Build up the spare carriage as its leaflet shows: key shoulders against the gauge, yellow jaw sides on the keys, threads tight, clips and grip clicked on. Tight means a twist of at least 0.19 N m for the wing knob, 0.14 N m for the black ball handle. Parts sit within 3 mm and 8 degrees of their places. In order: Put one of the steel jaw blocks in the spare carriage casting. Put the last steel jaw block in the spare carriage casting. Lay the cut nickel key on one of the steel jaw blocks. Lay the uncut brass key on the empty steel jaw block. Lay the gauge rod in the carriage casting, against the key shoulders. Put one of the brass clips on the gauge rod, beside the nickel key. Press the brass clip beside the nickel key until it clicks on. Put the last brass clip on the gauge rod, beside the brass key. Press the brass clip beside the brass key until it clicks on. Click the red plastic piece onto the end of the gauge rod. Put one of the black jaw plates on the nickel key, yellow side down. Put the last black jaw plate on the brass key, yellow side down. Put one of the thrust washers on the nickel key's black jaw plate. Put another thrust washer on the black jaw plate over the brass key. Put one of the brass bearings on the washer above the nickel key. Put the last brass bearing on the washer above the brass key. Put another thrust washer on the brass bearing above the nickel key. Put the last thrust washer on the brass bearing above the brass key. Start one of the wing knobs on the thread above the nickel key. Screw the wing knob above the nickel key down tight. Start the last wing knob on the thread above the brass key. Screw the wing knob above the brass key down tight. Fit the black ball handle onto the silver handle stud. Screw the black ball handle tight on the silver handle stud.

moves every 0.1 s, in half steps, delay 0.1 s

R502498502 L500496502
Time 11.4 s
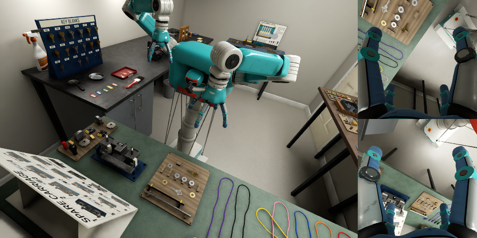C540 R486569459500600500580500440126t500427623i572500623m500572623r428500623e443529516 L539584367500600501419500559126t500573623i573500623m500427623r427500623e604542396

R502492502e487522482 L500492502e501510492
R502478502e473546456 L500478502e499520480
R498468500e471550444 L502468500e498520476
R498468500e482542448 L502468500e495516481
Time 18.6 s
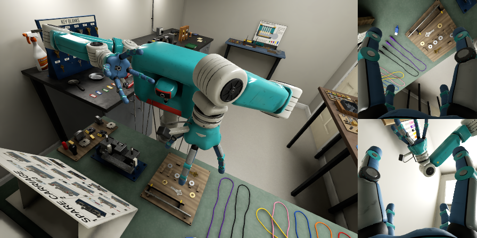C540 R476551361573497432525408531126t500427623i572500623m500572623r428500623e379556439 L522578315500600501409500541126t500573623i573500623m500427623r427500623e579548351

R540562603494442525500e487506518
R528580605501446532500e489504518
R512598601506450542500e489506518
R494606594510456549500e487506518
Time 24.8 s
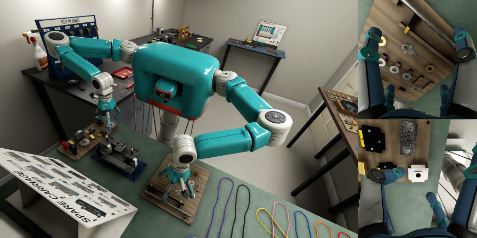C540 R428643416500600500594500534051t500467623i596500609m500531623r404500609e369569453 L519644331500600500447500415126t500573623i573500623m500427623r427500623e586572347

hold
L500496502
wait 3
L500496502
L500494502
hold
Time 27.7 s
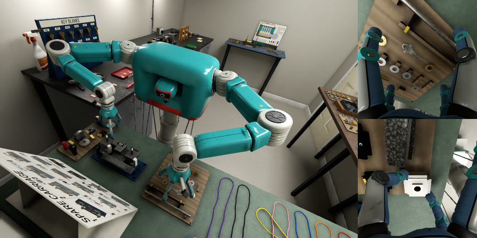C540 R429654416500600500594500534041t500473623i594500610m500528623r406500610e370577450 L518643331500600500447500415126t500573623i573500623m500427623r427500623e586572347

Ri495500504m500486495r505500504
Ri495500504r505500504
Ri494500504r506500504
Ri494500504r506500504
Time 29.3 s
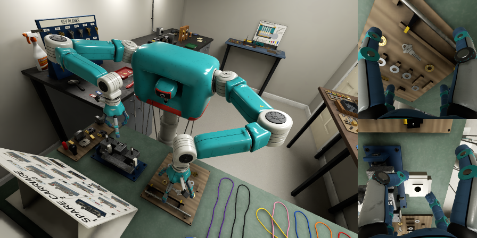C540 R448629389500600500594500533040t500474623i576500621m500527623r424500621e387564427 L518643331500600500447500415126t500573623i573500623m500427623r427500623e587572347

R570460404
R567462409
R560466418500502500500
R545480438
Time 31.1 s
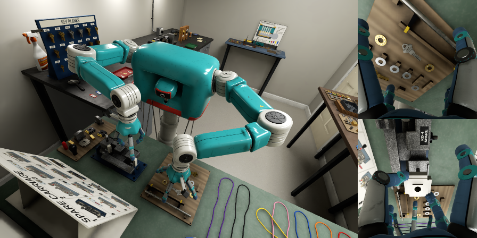C540 R469621359500600501595500532040t500474623i575500621m500527623r425500621e417563408 L518643331500600500447500415126t500573623i587500616m500427623r413500616e587572347

hold
hold
R504508501 Lt500496500m500504500
R506520501500498500500 Lt500488500m500512500
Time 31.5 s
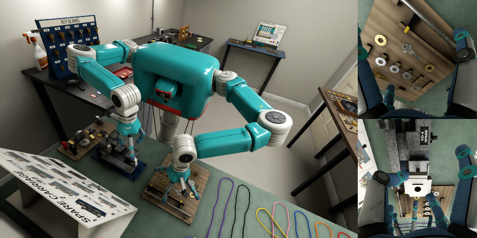C540 R469621359500600501595500532040t500474623i575500621m500527623r425500621e417563408 L518643331500600500447500415126t500573623i595500609m500427623r405500609e587572347

R506520501 Lm500512500
R502512502 Lt500490500m500511500
R500504502 Lt500493500m500511500
Lt500494500m500511500
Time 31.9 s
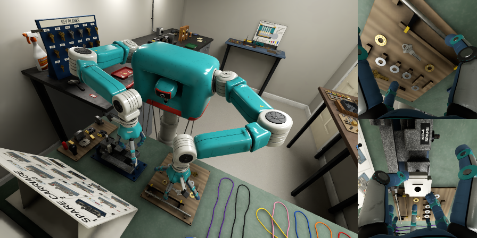C540 R470625359500600501594500533040t500474623i575500621m500527623r425500621e417565407 L518643331500600500447500415106t500560623i596500609m500441623r404500609e587572347

Lt500495500m500511500
Lt500494500m500511500
Lt500493500m500511500
Lt500492500m500512500
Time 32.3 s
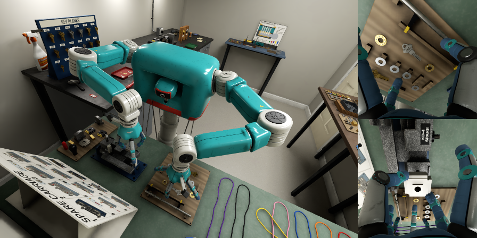C540 R470625358500600501594500533040t500474623i575500621m500527623r425500621e417565407 L518643331500600500447500415089t500554623i596500609m500452623r404500609e587572347

Lt500492500m500512500
Lt500492500m500512500
Lt500493500m500513500
Lt500489500m500513500
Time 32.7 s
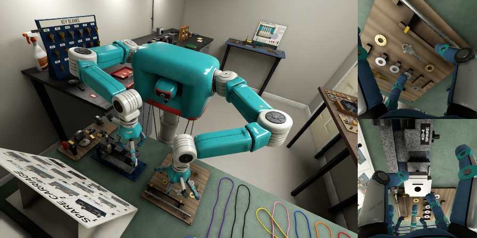C540 R470625358500600501594500533040t500474623i575500621m500527623r425500621e417565407 L518643331500600500447500415063t500543624i596500609m500467624r404500609e587572347

Lt500488500m500513500
R500502502 Lt500488500m500513500
R500516502 Lt500487499m500507499
R502528502m500485494 Lt500487499m500506499
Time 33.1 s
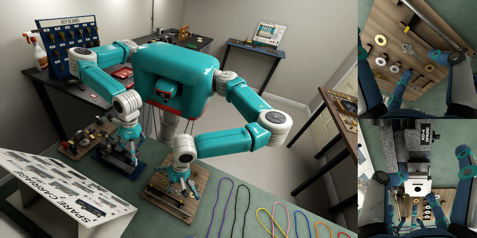C540 R470626358500600501594500533040t500474623i575500621m500527623r425500621e417566407 L518643331500600500447500415036t500530624i596500609m500481624r404500609e587572347

R500534502 Lt500487500
R500534502 Lt500498499m500506498
R500526502 Lt500490495i498500502m500520490r502500502
R500514502 Lt500497500i501500500m500501500r499500500
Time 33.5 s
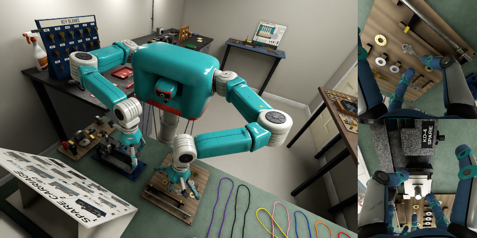C540 R470633359500600501594500533040t500474623i575500621m500527623r425500621e417570407 L518643331500600500447500415019t500518623i596500609m500485623r404500609e587572347

Lt500488495i498500502m500512493r502500502
Lt500504503i501500499m500490505r499500499
R502496502 Lt500502502
Li503500497r497500497
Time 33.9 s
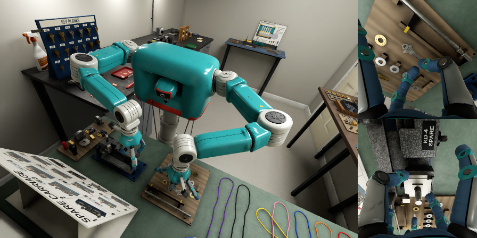C540 R470635359500600501594500533040t500474623i575500621m500527623r425500621e417571407 L518643331500600500447500415006t500512621i594500611m500493620r406500611e587572347

Rt500505498m500491497
Rt500501500m500498500
Rt500499500m500501500
Rt500498500m500503500
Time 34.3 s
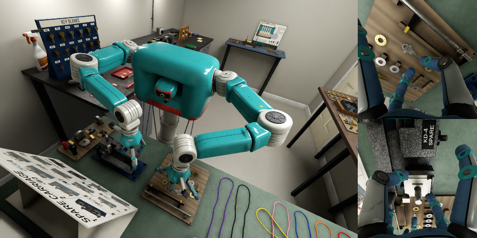C540 R470635359500600501594500533041t500473623i575500621m500527623r425500621e417571407 L518643331500600500447500415016t500515623i594500611m500486623r406500611e587572347

R500498502t500497500m500504500
Rt500494500i504500498m500505500r496500498
Rt500494500i512500494r488500494
Rt500496500i513500493r487500493
Rt500499500i514500491r486500491
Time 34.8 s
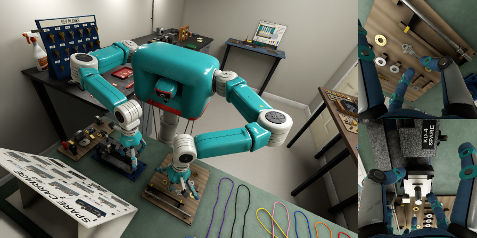C540 R470636359500600501594500533053t500467623i582500618m500533623r418500618e417571407 L518643331500600500447500415016t500515623i594500611m500486623r406500611e587572347

Ri511500492r489500492
hold
Ri505500496r495500496
R500488502
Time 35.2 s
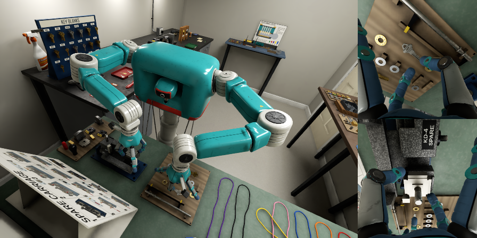C540 R470636359500600501594500533054t500466623i594500610m500534623r406500610e417571407 L518643331500600500447500415016t500515623i594500611m500486623r406500611e587572347

R500468502
R493446505
R470432515500498500500
R441436523
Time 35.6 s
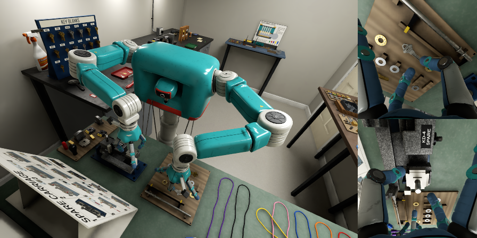C540 R469630359500600501594500533054t500466623i596500609m500534623r404500609e416568407 L519643331500600500447500415016t500515623i594500611m500486623r406500611e587572347

R414462535500496500500
R397486542500494500500
R391496543
R391496543500496500500
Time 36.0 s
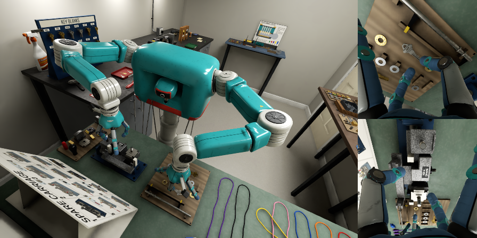C540 R452621365500600500593500536054t500466623i596500609m500534623r404500609e400562416 L518643331500600500447500415016t500515623i594500611m500486623r406500611e587572347

R391494543500494500500
R391494543500494500500
R391496543500496500500
R399508542500496502500
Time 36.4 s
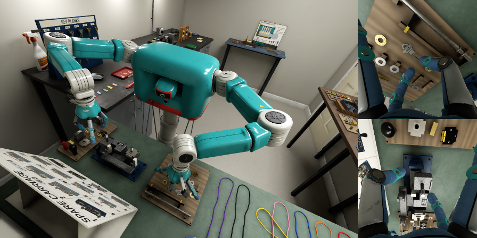C540 R425621376500600500592500540054t500466623i596500609m500534623r404500609e383562431 L518643331500600500447500415016t500515623i594500611m500486623r406500611e587572347

R414538535500496502500
R437568526
R468582513
R490576503e496532501
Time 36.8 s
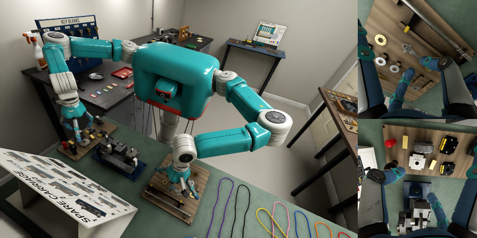C540 R409629382500600500591500542054t500466623i596500609m500534623r404500609e373566444 L518643331500600500447500415016t500515623i594500611m500486623r406500611e587572347

R500558500
R502536502500500500500
R502516502
hold
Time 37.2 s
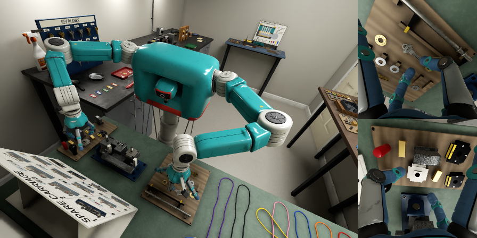C540 R408643382500600500591500542054t500466623i596500609m500534623r404500609e373572444 L518643331500600500447500415016t500515623i594500611m500486623r406500611e587573347

hold
R502512502500498500500
R504530501
R504540499
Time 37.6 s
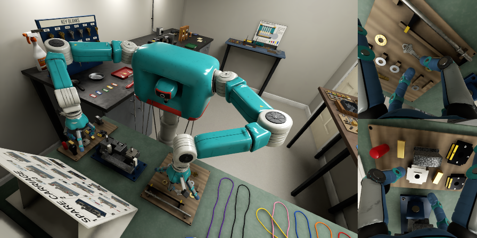C540 R408646382500600501591500542054t500466623i596500609m500534623r404500609e373573443 L519643331500600500447500415016t500515623i594500611m500486623r406500611e587573347

R502540500
R500530502
R500518502
R502508502
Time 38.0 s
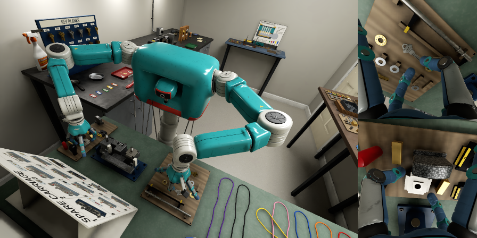C540 R408653382500600500591500542054t500466623i596500609m500534623r404500609e374578442 L518643331500600500447500415016t500515623i594500611m500486623r406500611e587573347

hold
hold
hold
R500498502500520500500t500506500m500495500
R500498502500536500500
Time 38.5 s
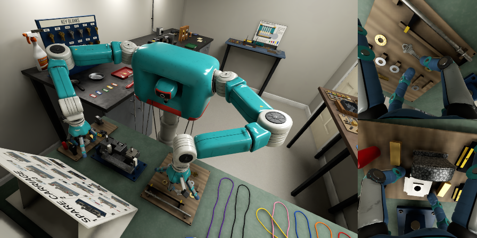C540 R408654382500600500591500542054t500466623i596500609m500534623r404500609e374579442 L518643331500600500447500415016t500515623i594500611m500486623r406500611e587573347

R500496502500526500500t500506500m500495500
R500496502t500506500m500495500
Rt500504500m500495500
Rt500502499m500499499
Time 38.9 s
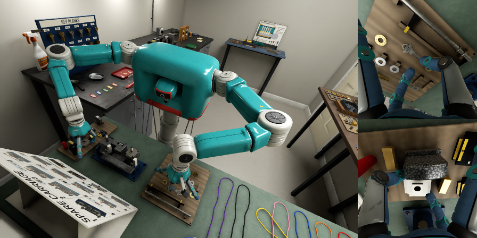C540 R408654382500600501597500526044t500472624i596500609m500529623r404500609e374579442 L518643331500600500447500415016t500515623i594500611m500486623r406500611e587573347

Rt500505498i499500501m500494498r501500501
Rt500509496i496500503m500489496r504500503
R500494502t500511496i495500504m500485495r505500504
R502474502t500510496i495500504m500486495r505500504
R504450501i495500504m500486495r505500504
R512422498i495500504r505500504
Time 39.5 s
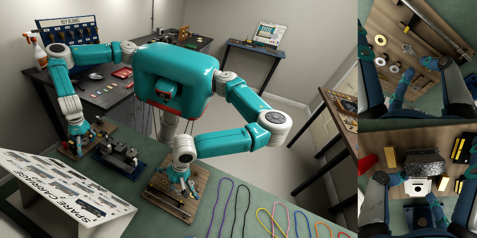C540 R408651382500600501596500526040t500474623i591500613m500528623r409500613e374578442 L518643331500600500447500415016t500515623i594500611m500486623r406500611e587573347

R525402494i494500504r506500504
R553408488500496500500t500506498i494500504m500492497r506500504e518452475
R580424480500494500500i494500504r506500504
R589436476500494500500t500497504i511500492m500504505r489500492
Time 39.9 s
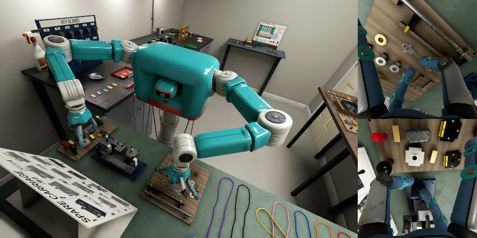C540 R417633380500600500596500528017t500484619i585500617m500514618r415500617e375569440 L518643331500600500447500415016t500515623i594500611m500486623r406500611e587572347

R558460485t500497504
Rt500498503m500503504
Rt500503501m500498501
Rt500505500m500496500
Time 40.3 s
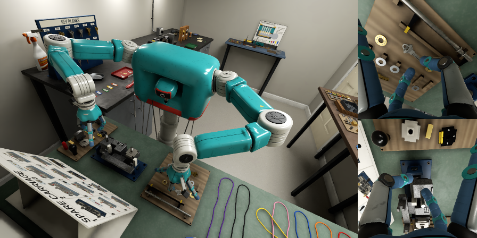C540 R427626377500600500595500530023t500482623i595500609m500518623r405500609e381565433 L518643331500600500447500415016t500515623i594500611m500486623r406500611e587572347

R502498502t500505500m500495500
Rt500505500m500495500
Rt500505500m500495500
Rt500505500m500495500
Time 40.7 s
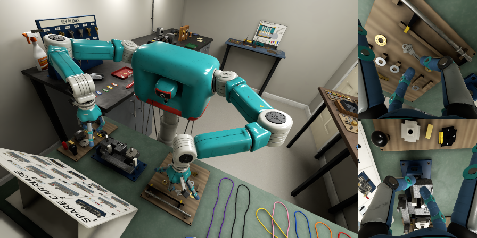C540 R427626377500600500595500530012t500488623i596500609m500513623r404500609e381565433 L518643331500600500447500415016t500515623i594500611m500486623r406500611e587572347

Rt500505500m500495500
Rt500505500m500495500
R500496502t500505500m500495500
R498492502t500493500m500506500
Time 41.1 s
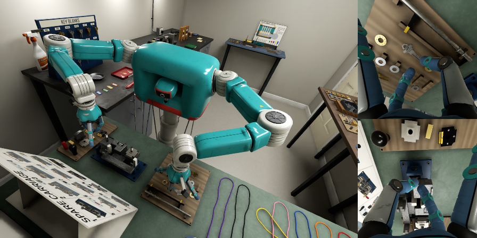C540 R427626377500600500595500530003t500493623i596500609m500509623r404500609e381565433 L518643331500600500447500415016t500515623i594500611m500486623r406500611e587572347

R490482503500498500500t500483500m500515500
R477488508500494500500t500478500m500524500
R450526516500490500500t500478500m500522500
R430562521500486500500
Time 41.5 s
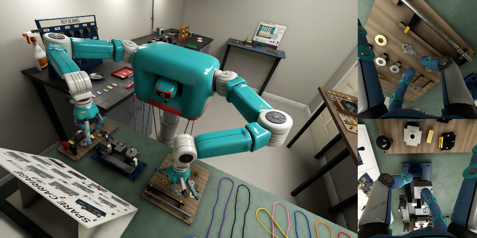C540 R423625378500600500594500533032t500477623i596500609m500522623r404500609e380564435 L519643331500600500447500415016t500515623i594500611m500486623r406500611e587572347

R428572521500484500500
R440562517498486502500
R465546511498492502500
R487532506
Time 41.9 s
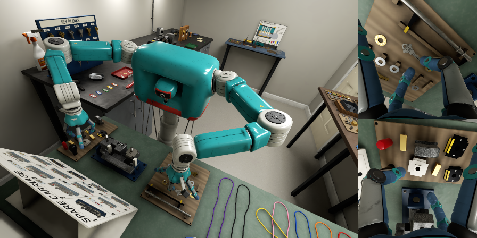C540 R409640382499600500590501543054t500466623i596500609m500533623r404500609e374571443 L518643331500600500447500415016t500515623i594500611m500486623r406500611e587572347

R496516503
R500502502500500500500
hold
hold
R504512501500498500500
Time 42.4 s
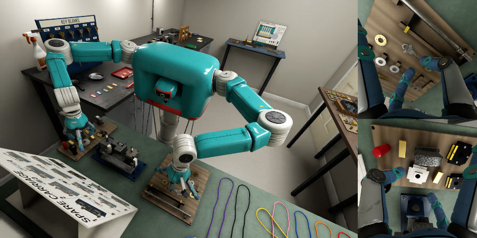C540 R408643382500600500590500543054t500466623i596500609m500533623r404500609e373573444 L518643331500600500447500415016t500515623i594500611m500486623r406500611e587572347

R506530501
R504540501
R502538500
R500530502
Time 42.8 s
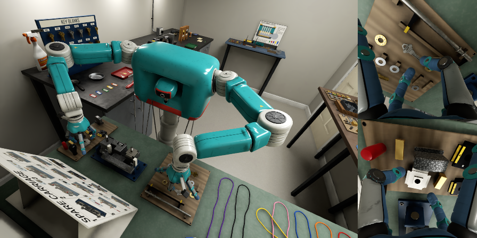C540 R408649382500600500590500544054t500466623i596500609m500533623r404500609e374577442 L518643331500600500447500415016t500515623i594500611m500486623r406500611e587572347

R500518502
R502508502
hold
hold
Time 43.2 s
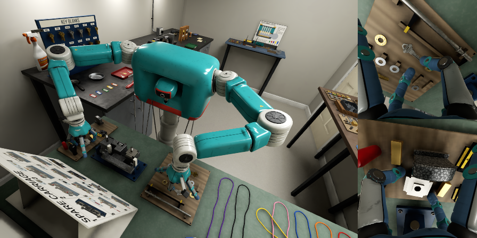C540 R409654382500600500590500544054t500466623i596500609m500533623r404500609e374579442 L518643331500600500447500415016t500515623i594500611m500486623r406500611e587572347

hold
R500496500500530498500t500506500m500495500
R500496500500554500500
R500498502500540500500t500506500m500495500
Rt500506500m500495500
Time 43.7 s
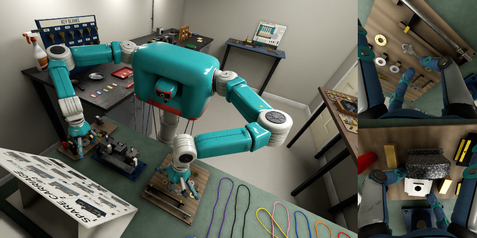C540 R408654382500600500597500525047t500470623i596500609m500531623r404500609e374580442 L518643331500600500447500415016t500515623i594500611m500486623r406500611e587572347

Rt500501500m500495500
Rt500504498m500494498
Rt500510496i498500502m500486495r502500502
Rt500517493i495500504m500478490r505500504
R500492502t500517493i493500505m500477490r507500505
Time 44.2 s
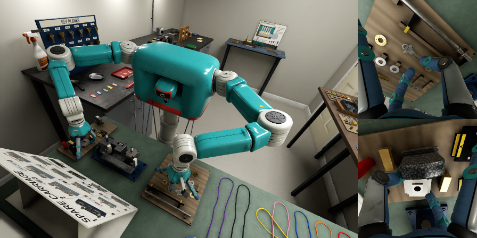C540 R409655382500600500598500519040t500473623i596500609m500527623r404500609e374580442 L518643331500600500447500415016t500515623i594500611m500486623r406500611e587572347

R500474502t500517493i494500505m500477490r506500505
R502450502i495500504r505500504
R512422498i494500504r506500504e500456498
R525402494500498500500t500514494m500479491e508446489
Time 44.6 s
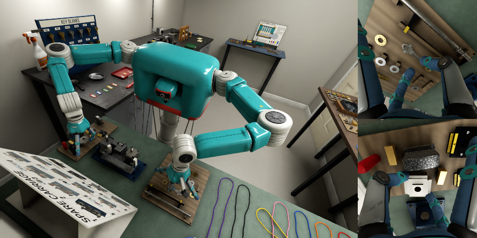C540 R409650382500600500598500519039t500475623i590500614m500527623r410500614e374578443 L518643331500600500447500415016t500515623i594500611m500486623r406500611e587572347

R553408488500492502500t500516493i496500503m500477489r504500503
R580424482500488500500i495500503r505500503
R591432476500488500500i495500503r505500503
R591434476500488500500i498500501r502500501
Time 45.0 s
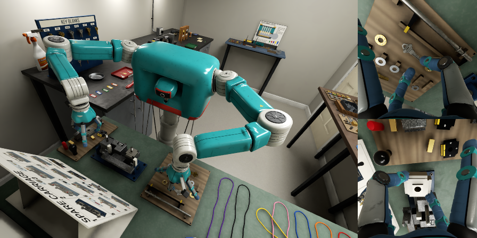C540 R422630378500600500597500525039t500475623i583500619m500527623r417500619e377568437 L518643331500600500447500415016t500515623i594500611m500486623r406500611e586572347

R584442479500488500500i499500501m500477490r501500501
R570454483500490500500i498500501r501500501
R545480489i499500500r501500500
R524502496500498500500i501500499r498500498
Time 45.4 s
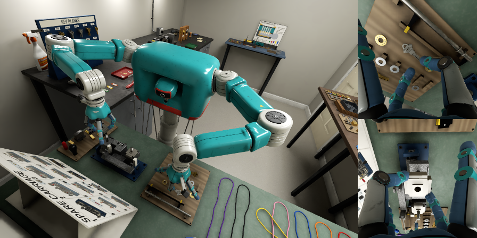C540 R439619373500600500594500533039t500475623i580500620m500527623r419500620e387563426 L519643331500600500447500415016t500515623i594500611m500486623r406500611e586572347

R508508501i500500499
Ri498500501r501500500
Rr504500502
Ri496500502r506500503
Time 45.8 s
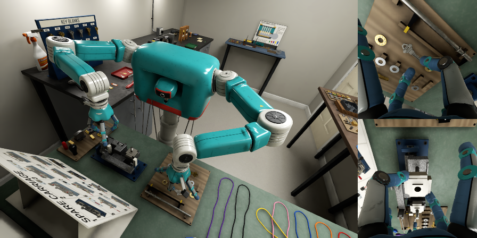C540 R440621373500600500594500533039t500475623i579500620m500527623r419500619e389563424 L518643331500600500447500415016t500515623i594500611m500486623r406500611e586572347

R500498502
R498508500
R498518500
R500518502
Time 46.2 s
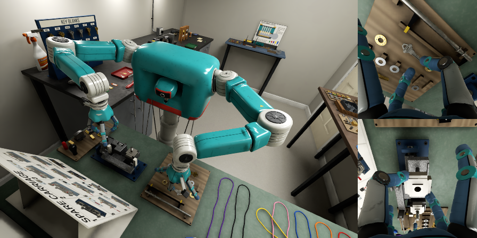C540 R440622373500600500594500533039t500475623i576500622m500527623r423500621e389564424 L518643331500600500447500415016t500515623i594500611m500486623r406500611e586572347

R500514502
hold
hold
hold
